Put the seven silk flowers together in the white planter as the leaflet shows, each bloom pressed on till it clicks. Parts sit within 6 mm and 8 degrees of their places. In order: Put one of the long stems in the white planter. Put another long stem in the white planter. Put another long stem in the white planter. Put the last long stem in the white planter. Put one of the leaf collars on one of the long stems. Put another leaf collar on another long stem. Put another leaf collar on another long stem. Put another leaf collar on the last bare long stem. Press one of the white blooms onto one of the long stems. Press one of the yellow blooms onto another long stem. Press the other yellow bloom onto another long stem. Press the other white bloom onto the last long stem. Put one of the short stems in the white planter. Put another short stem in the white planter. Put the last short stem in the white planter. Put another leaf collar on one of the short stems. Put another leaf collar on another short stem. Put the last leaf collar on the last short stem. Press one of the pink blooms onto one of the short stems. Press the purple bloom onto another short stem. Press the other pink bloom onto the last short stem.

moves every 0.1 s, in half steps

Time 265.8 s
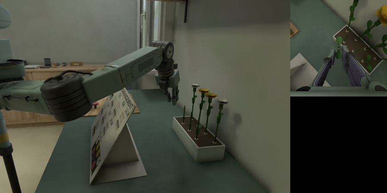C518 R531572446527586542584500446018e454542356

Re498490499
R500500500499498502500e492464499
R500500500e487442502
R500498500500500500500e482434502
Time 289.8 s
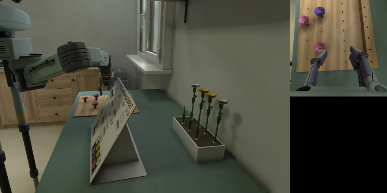C518 R443593531493588546599500516066e440526413

R405540518e519516519
R418534516e516498527
R434526513500498500500
R457516508
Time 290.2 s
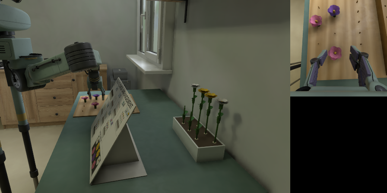C518 R424601535492588546599500517066e443526419

R478510503
R491504501
R496502501
hold
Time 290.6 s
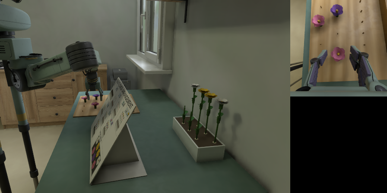C518 R422602535492588546599500517066e444526420

hold
hold
R499508502
R497518501
R497530501
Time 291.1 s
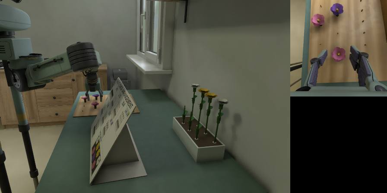C518 R421603535492588546599500517066e445527421

R497536501500498500500
R500536500
R500532500
R500526500
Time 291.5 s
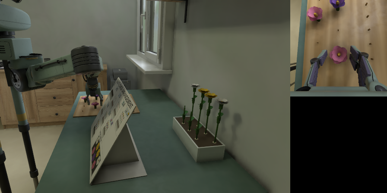C518 R421611535491588546598500518066e447530423

R500520500
R501512498
R500504500
hold
